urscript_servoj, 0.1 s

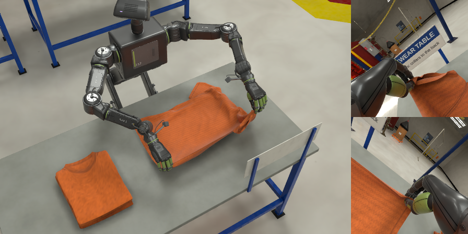R joints 87 37 -95 75 48 -41 54, 708 -202 111, 31 4 -95, 95 9 31, 0, tips 16 44 122, 20 57 126, 4 56 125, -12 51 122, -28 53 109. L joints 105 47 -103 74 -112 35 -143, 713 301 239, 41 -4 -91, -91 8 -42, 0, tips 16 -44 122, 22 -58 125, 4 -55 124, -13 -52 122, -28 -54 109. Torso joints 354. Base. Camera 1631 -672 1721, -56 31 -77, 50 87 -1
servoj([1.5257, 0.6512, -1.6515, 1.3047, 0.8338, -0.7069, 0.9466]) # right
rq_move(255) # right
set_thumb([0.016, 0.044, 0.122]) # right
set_index([0.020, 0.057, 0.126]) # right
set_middle([0.004, 0.056, 0.125]) # right
set_ring([-0.012, 0.051, 0.122]) # right
set_little([-0.028, 0.053, 0.109]) # right
servoj([1.8285, 0.8273, -1.7950, 1.2860, -1.9462, 0.6101, -2.5032]) # left
rq_move(255) # left
set_thumb([0.016, -0.044, 0.122]) # left
set_index([0.022, -0.058, 0.125]) # left
set_middle([0.004, -0.055, 0.124]) # left
set_ring([-0.013, -0.052, 0.122]) # left
set_little([-0.028, -0.054, 0.109]) # left
set_torso([0.354])
set_base([0.000, 0.000, 0.0000])

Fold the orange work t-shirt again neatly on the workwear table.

servoj([1.4892, 0.5701, -1.6582, 1.1391, 0.8565, -0.6281, 0.8960]) # right
set_thumb([0.018, 0.059, 0.115]) # right
set_index([0.020, 0.044, 0.121]) # right
set_middle([0.004, 0.051, 0.123]) # right
set_ring([-0.012, 0.052, 0.122]) # right
set_little([-0.028, 0.054, 0.109]) # right
servoj([1.7799, 0.7500, -1.8192, 1.1444, -1.8927, 0.5273, -2.5585]) # left
set_thumb([0.018, -0.059, 0.116]) # left
set_index([0.020, -0.045, 0.121]) # left
set_middle([0.004, -0.052, 0.122]) # left
set_base([0.000, 0.000, -0.0002])
